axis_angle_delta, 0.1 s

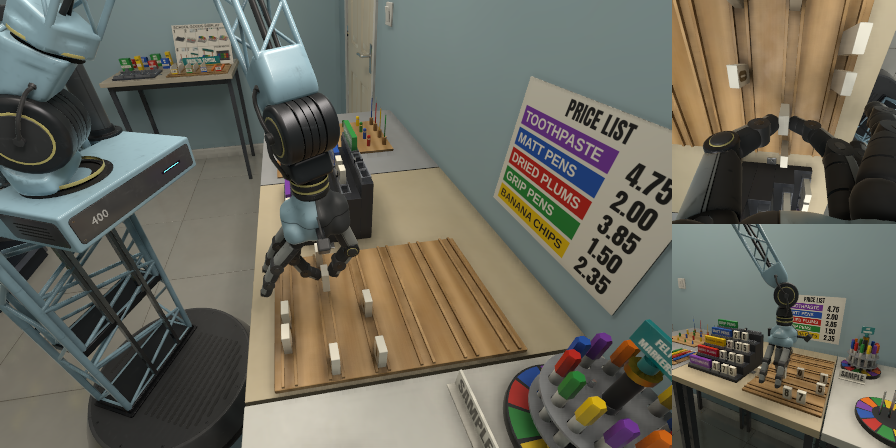R 593 4 83, 5 3 -100, -91 -41 -6, 9, tips 0 -18 175, 30 109 168, 0 15 178, -30 108 169. Base. Camera 748 -404 525, -23 76 -61, 96 27 -3

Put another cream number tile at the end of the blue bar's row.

position: -0.2 3.0 3.5; rotation: -0.16 0.99 0.00 0.7; gripper: 0.0; thumb: 0.0 0.8 -0.3; index: 0.0 -0.8 0.4; middle: 0.0 -1.4 -0.6; ring: 0.0 -0.8 0.5
base: 0.0 0.0 0.0
